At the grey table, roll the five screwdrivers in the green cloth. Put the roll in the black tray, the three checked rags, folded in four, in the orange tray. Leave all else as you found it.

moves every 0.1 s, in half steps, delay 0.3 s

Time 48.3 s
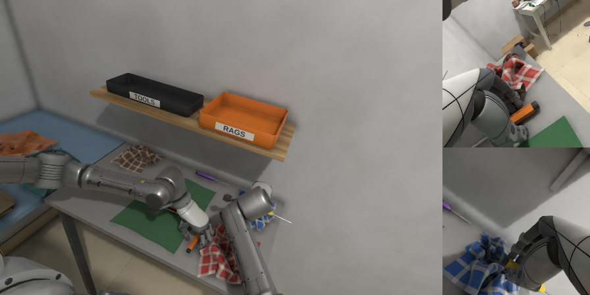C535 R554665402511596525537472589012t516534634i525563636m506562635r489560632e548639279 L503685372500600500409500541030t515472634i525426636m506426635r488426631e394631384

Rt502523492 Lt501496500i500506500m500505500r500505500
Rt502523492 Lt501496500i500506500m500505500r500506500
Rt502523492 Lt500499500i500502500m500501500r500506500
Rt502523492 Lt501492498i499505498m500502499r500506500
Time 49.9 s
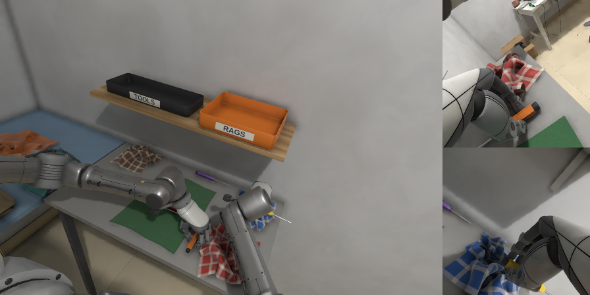C535 R554665402511596525537472589012t516534634i525563636m506562635r489560632e548639279 L503685372500600500409500541013t516465634i525437636m507436635r488438632e394631384

Rt502523492 Lt501478493
Rt502523492 L496492500t501478493i498512496
Rt502523492 L496486500t501478492
Rt502523492 L496480500t501478492
Rt502523492 L496476500t501478492r501504498
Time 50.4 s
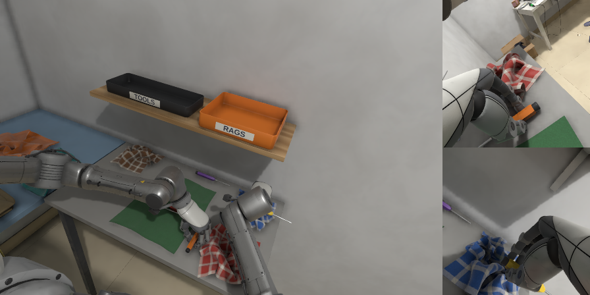C535 R554665402511596525537472589012t516534634i525563636m506562635r489560632e548639279 L503685372500600500409500541013t516465634i525437636m507436635r488438632e394631384

Rt502523492 L496472500t501479492
Rt502523492 L494470499t501479492i498513495
Rt502523492 L492476503500492498500t501479492
Rt502523492 L491482507500484496500t501479493r500504499
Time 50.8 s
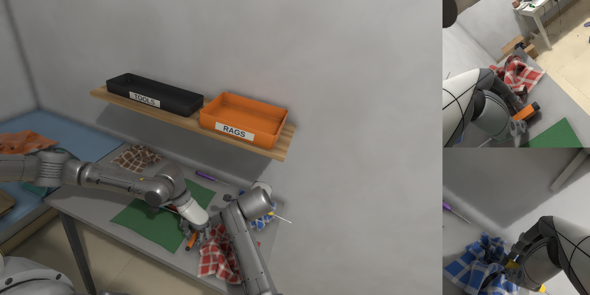C535 R554665402511596525537472589012t516534634i525563636m506562635r489560632e548639279 L503681372500600500409500541013t516465634i525436636m507436635r489438632e393629385

Rt502523492 L487490509503476494500t501479493
Rt502523492 L485494513505468492500t501479493
Rt502523492 L485496515505464490500t501479493m499504499r500504498
Rt502523492 L485496515503464490500t501478493i499512496
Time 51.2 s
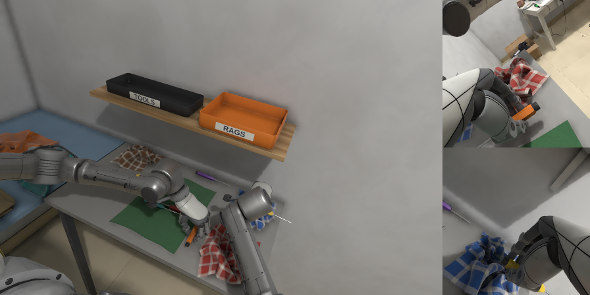C535 R554665402511596525537472589012t516534634i525563636m506562635r489560632e548639279 L502677374502600501406502534013t516465634i524436636m507436635r489438632e390631385

Rt502523492 L485498513503464490500t501478493
Rt502523492 L485498513505464490500t501478492
Rt502523492 L485498513505464490500t501479492i498512495
Rt502523492 L485498515505464490500t501479493m500505498
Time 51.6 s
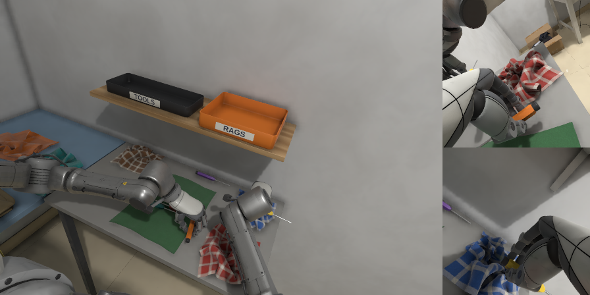C535 R554665402511596525537472589012t516534634i525563636m506562635r489560632e548639279 L499676377507600504401507510013t516465634i525436636m506436635r489438631e383639380

Rt502523492 L485498515505464490500t501479493
Rt502523492 L487498515505464492500t501479493
Rt502523492 L487498513505464492500t501479493
Rt502523492 L487498513505464492500t501479493
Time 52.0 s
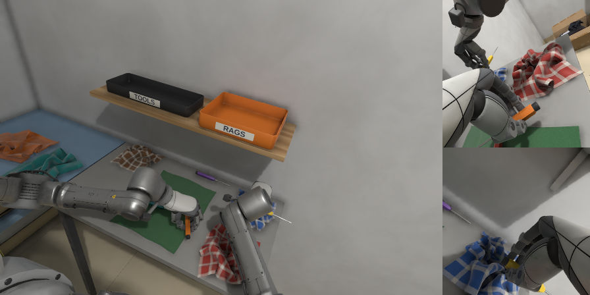C535 R554665402511596525537472589012t516534634i525563636m506562635r489560632e548639279 L497676381513599509402514484013t516465634i525436635m506436635r489437631e380648371

Rt502523492 L485498513507464491500t501479493
Rt502523492 L487498513507464491500t501479493e506526458
Rt502523492 L487498513505464490500t501479493e506516472
Rt502523492 L487498515505464492500t500479493e505508484
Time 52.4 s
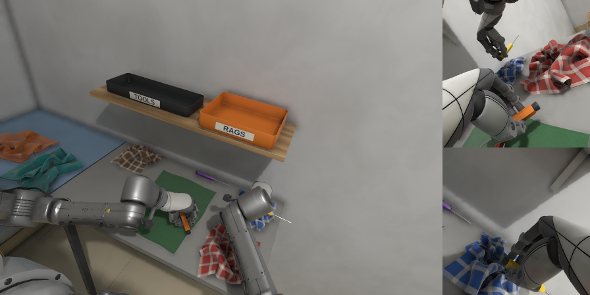C535 R554665402511596525537472589012t516534634i525563636m506562635r489560632e548639279 L495675384515598515410520460013t516465634i525436635m506436635r489437631e379656361

Rt502523492 L487498515505464492500t500479493e510510481
Rt502523492 L487498513505464490500t500479493e515516469
Rt502523492 L487498513505464490500t500479493
Rt502523492 L487498513505464492500t500479493
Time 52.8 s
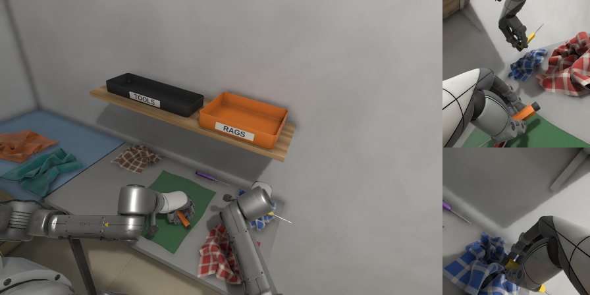C535 R554665402511596525537472589012t516534634i525563636m506562635r489560632e548639279 L492675388516596522425527440013t516465634i525436635m506436635r489438631e380658356

Rt502523492 L487496513505464492500t500479493
Rt502523492 L487498515505464492500t500479493
Rt502523492 L489504513505470492500t500479493
Rt502523492 L491508511503480494500t500479493
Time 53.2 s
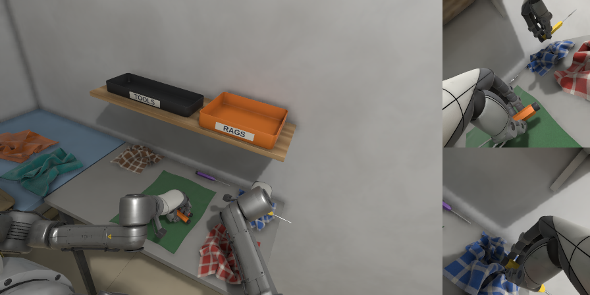C535 R554665402511596525537472589012t516534634i525563636m506562635r489560632e548639279 L490675391516594530448534422013t516465634i525436635m506436635r489438631e384662348

Rt502523492 L491516509502490498500t500479493
Rt502523492 L493518509t500479493i498511496
Rt502523492 L493522507t500479493
Rt502523492 L495522508t500479493e493498507
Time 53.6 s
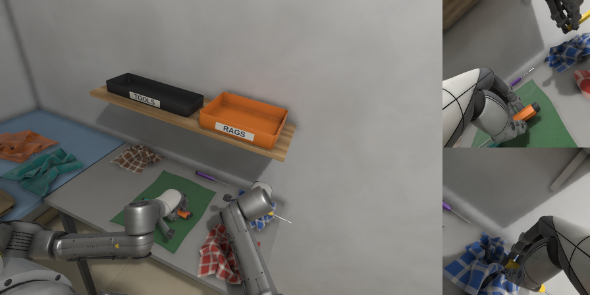C535 R554665402511596525537472589012t516534634i525563636m506562635r489560632e548639280 L488676394515593534462537415013t516465634i525436635m506436635r489438631e387664344

Rt502523492 L495518506t500479493r500503499
Rt502523492 L496510504t500479493
Rt502523492 L496504502t500479493
Rt502523492 Lt500479493
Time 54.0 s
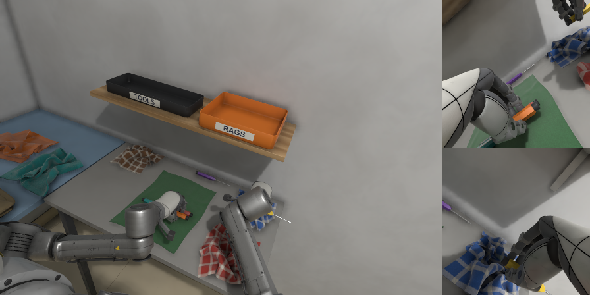C535 R554665402511596525537472589012t516534634i525563636m506562635r489560632e548639280 L487681396514593534462537415013t516465634i525436635m506436635r489438631e385664344

Rt502523492 Lt500479493
Rt502523492 Lt500479493
Rt502523492 L498498498500498498500t499484495i499509497m500504498
Rt502523492 Lt500495498i500503499m500501499r500501500
Rt502523492 L498500500500500500500t500501500i500499500m500499500r500499500
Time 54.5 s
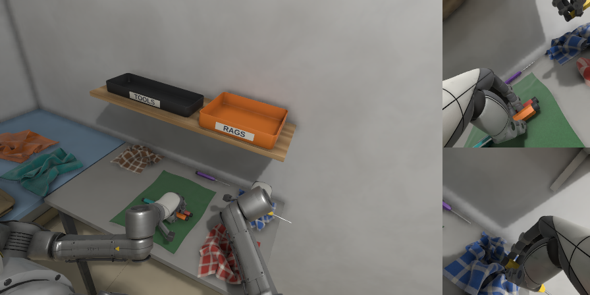C535 R554665402511596525537472589012t516534634i525563636m506562635r489560632e548639279 L487682396514593534462537415013t516465634i525436635m506436635r489438631e385664344

Rt502523492 L498498500
Rt502523492 Li500499500m500499500r500499500
Rt502523492 Lt500500499i500499500m500499500r500499500
Rt502523492 Lt500502500i500497500m500497500r500497500
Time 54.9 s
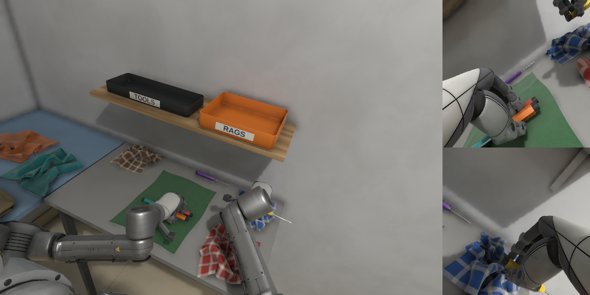C535 R554665402511596525537472589012t516534634i525563636m506562635r489560632e548639280 L487682396514593534462537415016t516467634i525435636m506435635r488436631e385664344

Rt502523492 Lt499505500i500495500m500495500r500493500
Rt502523492 Lt499503500r500493500
Rt502523492 Lt500501500m500497500
Rt502523492
